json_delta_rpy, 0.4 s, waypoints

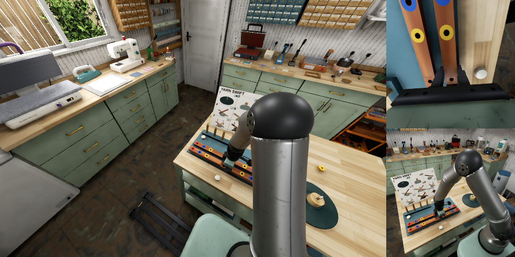R 404 189 31, 0 0 -100, -100 3 0, 30. Base. Camera 2 190 727, 59 34 -73, 50 -87 0

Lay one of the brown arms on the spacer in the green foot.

{"arm": {"position": {"x": 4.6, "y": -44.3, "z": 57.7}, "rotation": {"roll": 0.0, "pitch": -0.1, "yaw": 1.4}, "grip": 0.00}, "base": {"forward": 0.0, "left": -0.2, "turn_left": 0.0}}
